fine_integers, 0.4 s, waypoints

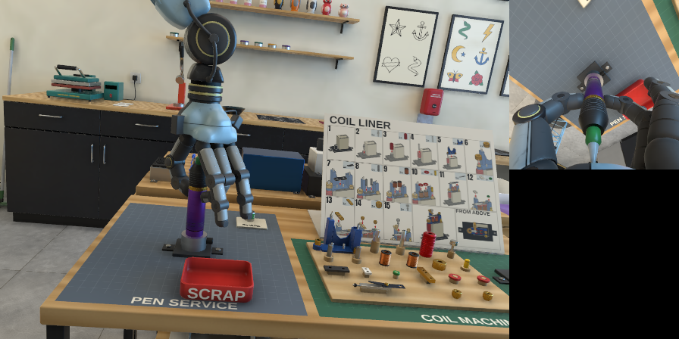R 773 -63 107, 0 0 -100, 46 -89 0, 26, tips 0 -26 158, 30 94 176, 0 23 160, -30 95 176. Base. Camera 579 -751 334, 39 89 -22, 92 -38 11
77260,-6327,10687,-30516,-7409,0,2604,0,-2649,15753,3034,9428,17590,0,2285,15981,-3034,9452,17646,0,0,0

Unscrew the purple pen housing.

77420,-6176,10787,-25221,-18768,-44,1104,0,-961,14924,3034,9429,17582,0,-463,14452,-3034,9414,17668,24,0,2
